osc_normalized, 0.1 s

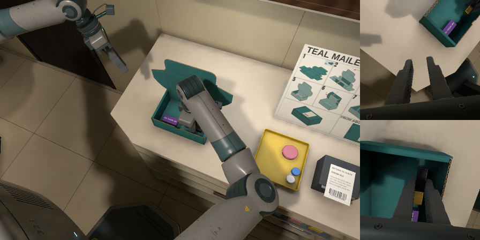R 593 -22 50, 0 0 -100, -97 -23 0, 17. L 579 280 218, 8 -34 -94, -46 -85 27, 26. Base. Camera 282 -291 934, 31 33 -89, 61 -79 -9

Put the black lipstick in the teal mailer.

[0.003, 0.005, -0.039, 0.000, 0.000, 0.000, 0.79, 0.000, 0.000, 0.000, 0.000, 0.000, 0.000, 0.59, 0.000, 0.000, 0.000]
